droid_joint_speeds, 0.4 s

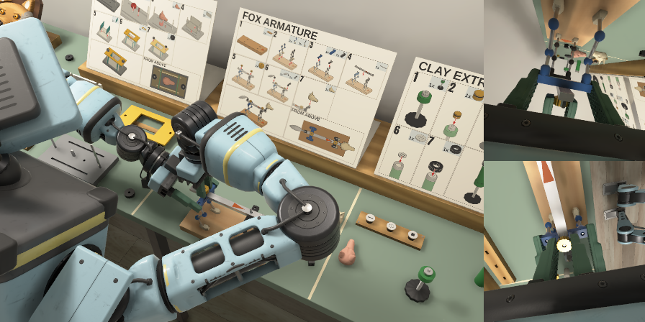R joints 136 47 -97 123 -79 88 164, 422 -188 145, 0 0 -100, -100 -1 0, 19. L joints 129 10 -115 105 -6 -4 100, 422 -187 118, 2 -91 -41, 100 2 0, 67. Torso joints 363. Base. Camera -91 -595 991, 56 33 -76, 48 -87 -3

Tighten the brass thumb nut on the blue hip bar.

[0.00, 0.00, 0.01, 0.00, 0.00, 0.01, -0.04, 0.70, 0.00, 0.00, 0.00, 0.00, 0.00, 0.00, 0.00, 0.48, 0.000, 0.000, 0.000, 0.000]
